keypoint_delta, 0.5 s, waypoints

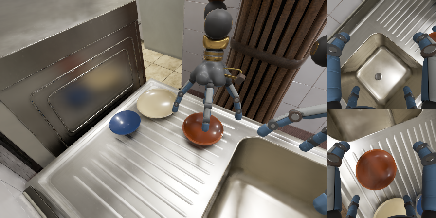R 130 480 436, -7 92 -39, -98 1 21, 195, tips 0 -110 179, 110 0 179, 0 110 179, -110 0 179. L 283 352 163, -50 84 -20, -71 -26 66, 195, tips 0 110 179, 110 0 179, 0 -110 179, -110 0 179. Camera 593, -3 73 69, 100 4 0

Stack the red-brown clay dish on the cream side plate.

R497512485489509526517507520t500512500i489500500m500489500r511500500 L500500500500500501500499501
